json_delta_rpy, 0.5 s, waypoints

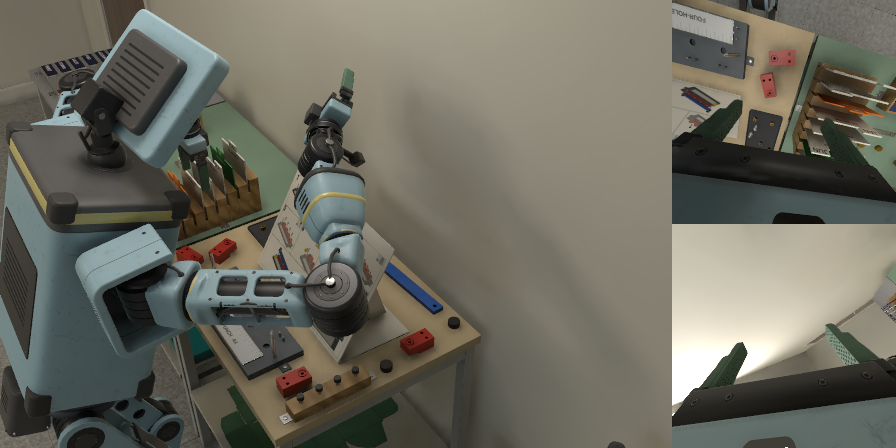R 548 -58 549, 62 77 11, -36 41 -84, 110. L 343 300 240, 0 -2 -100, -1 100 -2, 110. Base. Camera -168 -1279 1280, 40 69 -60, 85 -53 -4

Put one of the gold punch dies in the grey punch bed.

{"right": {"position": {"x": 4.1, "y": -87.0, "z": -138.6}, "rotation": {"roll": -1.4, "pitch": 48.9, "yaw": -24.1}}, "left": {"position": {"x": 0.1, "y": -0.3, "z": -0.3}}, "base": {"forward": -0.1, "left": -0.1, "turn_left": 0.0}}
